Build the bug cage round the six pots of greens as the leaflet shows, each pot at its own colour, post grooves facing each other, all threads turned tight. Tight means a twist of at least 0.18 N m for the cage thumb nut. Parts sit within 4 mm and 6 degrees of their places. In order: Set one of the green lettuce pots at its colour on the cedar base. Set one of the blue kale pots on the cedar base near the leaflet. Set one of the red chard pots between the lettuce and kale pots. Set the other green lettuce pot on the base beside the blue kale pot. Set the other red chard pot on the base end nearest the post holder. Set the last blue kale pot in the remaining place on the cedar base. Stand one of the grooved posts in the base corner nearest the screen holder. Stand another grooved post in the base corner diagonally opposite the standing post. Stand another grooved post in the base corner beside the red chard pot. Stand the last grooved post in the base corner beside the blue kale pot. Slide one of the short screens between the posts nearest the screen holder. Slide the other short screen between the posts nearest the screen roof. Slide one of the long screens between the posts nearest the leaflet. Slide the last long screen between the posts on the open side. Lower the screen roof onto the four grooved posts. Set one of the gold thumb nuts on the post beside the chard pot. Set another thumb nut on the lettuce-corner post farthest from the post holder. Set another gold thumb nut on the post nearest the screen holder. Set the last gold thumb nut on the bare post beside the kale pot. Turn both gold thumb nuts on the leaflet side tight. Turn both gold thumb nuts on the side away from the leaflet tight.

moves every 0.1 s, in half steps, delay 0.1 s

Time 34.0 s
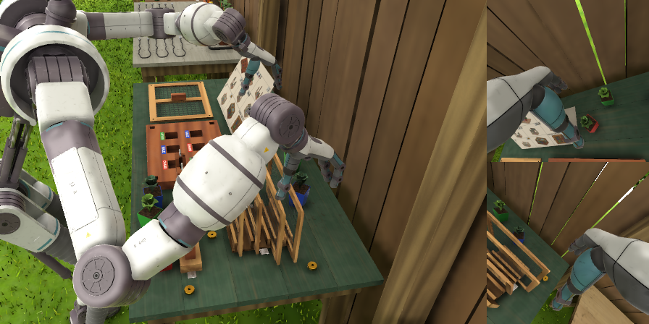C535 R548653450500600500589500546119t521486652i530630654m506630655e447662387 L524655590500600500411500454119t522514652i530370654m506370654e427625664

hold
B499501499
B496505497
B492510494
B488515490
B485520487
B481524485
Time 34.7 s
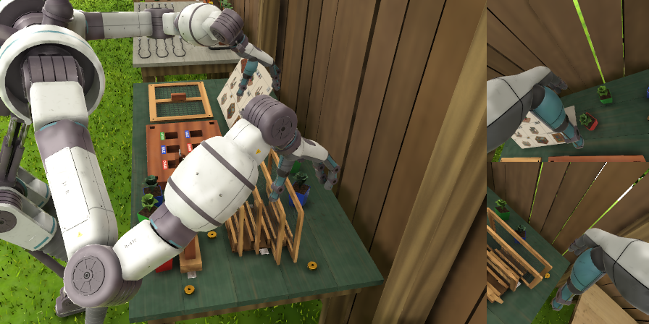C535 R542654448499600500590501544119t521486652i530630654m506630655e440662388 L521656589499600500411500455119t522514652i530370654m506370654e425625665

B478527483
B476531480
B475534478
B473535477
B471536477
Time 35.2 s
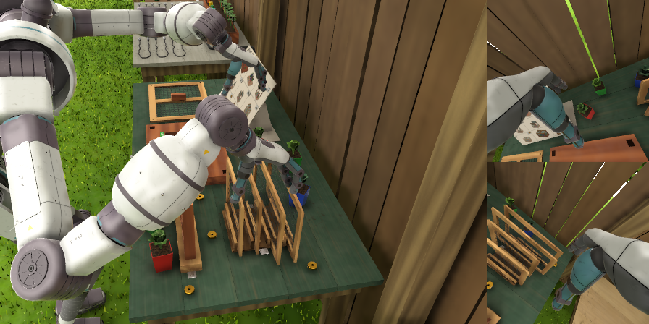C535 R519653444500600500593500538119t521486652i530630654m506630655e413662391 L508656586500600500408500462119t522514652i530370654m506370654e418625668

B471538476
B471538476
B472537476
B473535477
B474533478
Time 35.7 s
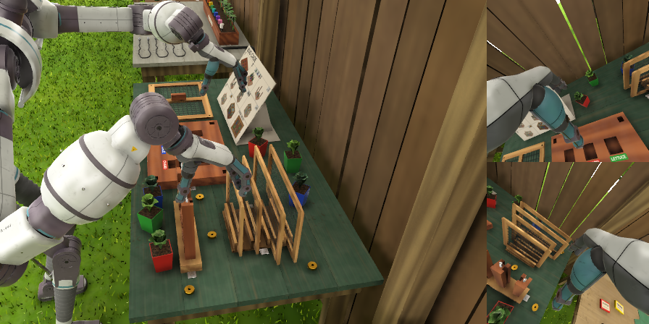C535 R488653442500600500596500529119t521486652i530630654m506630655e378662398 L490655584500600500405500470119t522514652i530370654m506370654e408625674

B476531480
B478528482
B481524485
B485519488
B488515490
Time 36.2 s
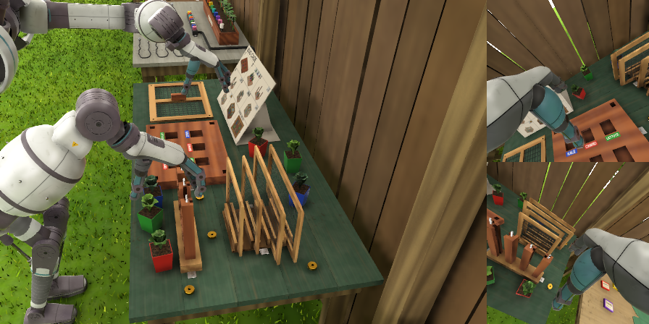C535 R463653441500600500598500522119t521486652i530630654m506630655e351663406 L475655584500600500403500477119t522514652i530370654m506370654e400625679

B492510493
B496506496
hold
hold
hold
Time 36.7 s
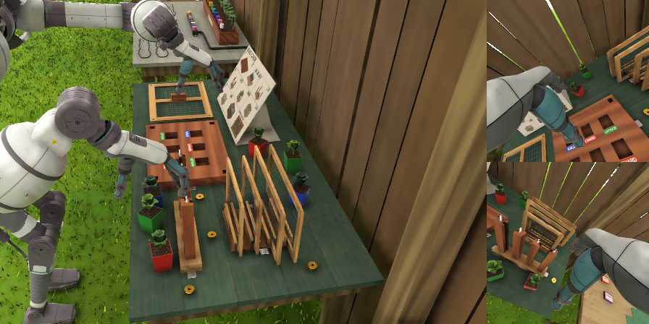C535 R456653442500600500598500520119t521486652i530630654m506630655e342662409 L471655584500600500402500479119t522514652i530370654m506370654e398625681

hold
hold
hold
hold
hold
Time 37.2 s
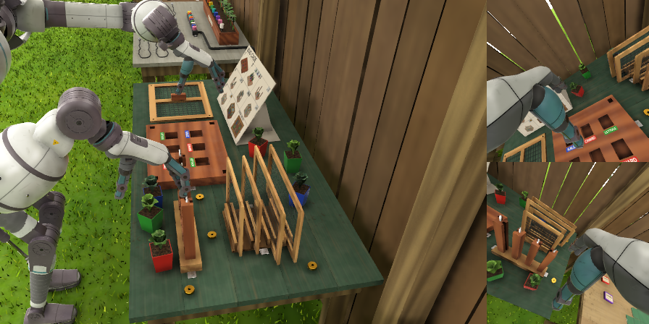C535 R456653442500600500598500520119t521486652i530630654m506630655e342662409 L471655583500600500402500479119t522514652i530370654m506370654e398625681

hold
hold
Ri502500500m501500500
Ri503500500m502500500
Ri503500500m503500500
hold
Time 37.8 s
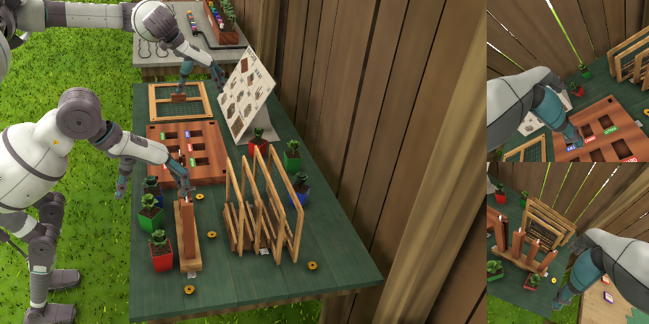C535 R456653442500600500598500520119t521486652i532629654m507630655e342662409 L471655583500600500402500479119t522514652i530370654m506370654e398625681

hold
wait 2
R493508522500488500500t500501500i500496501m500498500 L491506526500508500500
R485518548500474500500t500505501i500492501m500495500 L480514555500518500500
R477526572500464500500t500508501i500490501m500492500 L471522583500526500500
R472528586500458500500t500510501i500490500m500490500 L465524598498530499500e409508600
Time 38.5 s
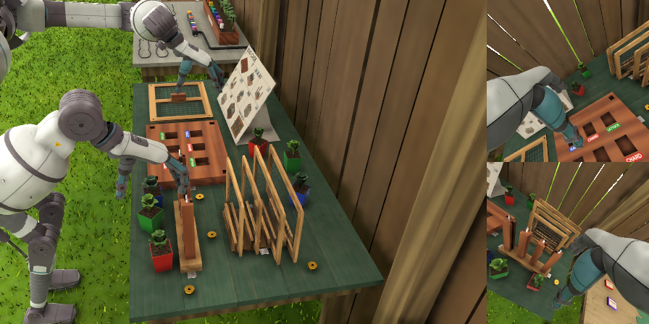C535 R455655446500600500596500529118t521488652i533625655m509628654e342664409 L470657588500600501401500486119t522514652i530370654m506370654e393626687

R470532592500454500500t500510501i501490500m500489500 L464526603497532500500e398502601
R471536590502454501500t500510500i501490500m500489500 L464526600499534502500e394502594
R473542587502454501500t500510500i500496500m500490500 L465526598500534500500e394500584
R474546583502456501500t500504500i500497500m500495500 L464528600500532500500e390500576
R477558572502462501500t500503500m500497500 L464526603499532502500e392494567
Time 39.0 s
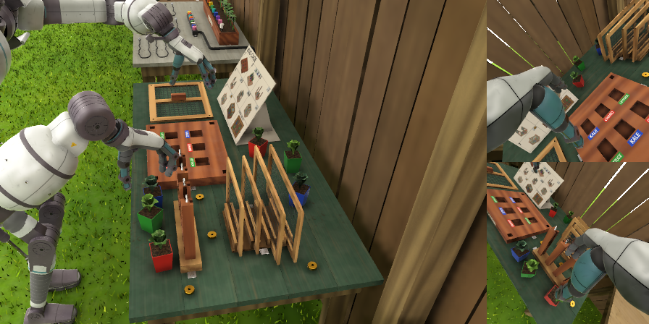C535 R447664470500600499576500565086t522504653i534609655m509611654e342667411 L460664615500600501401500516119t522514652i530370654m506370654e367628712

R481572563502468501500t500504500i500498500m500498500 L465526601499532502500e395488559
R485586551502474501500t499500500i500500499m500499500 L465528601499532502500e399488550
R489586539502480501500t500501500i500499500m500499500 L465526601499532502500e402486542
R490576530502484501500i500501500 L467526600499532502500e411486534
R492558521502488501500 L465526598499532502500e421486526
